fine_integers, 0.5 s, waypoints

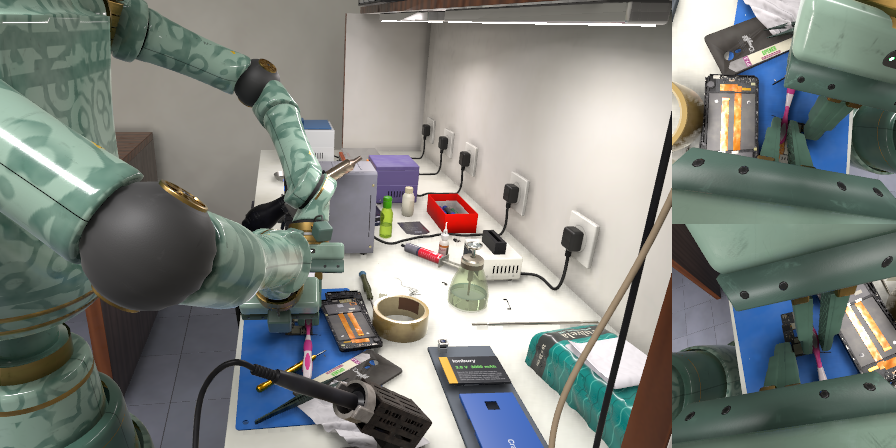R 382 51 780, -1 57 -82, 100 3 1, 0. L 422 60 787, 0 -48 -88, -100 -2 1, 11. Base. Camera 443 -660 1234, 3 93 -37, 100 -2 2
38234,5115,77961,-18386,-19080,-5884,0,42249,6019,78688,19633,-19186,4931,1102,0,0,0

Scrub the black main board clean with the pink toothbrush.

38227,5145,77848,-18409,-19093,-5859,0,41930,8192,78373,19635,-19175,4933,0,-6,-4,-1
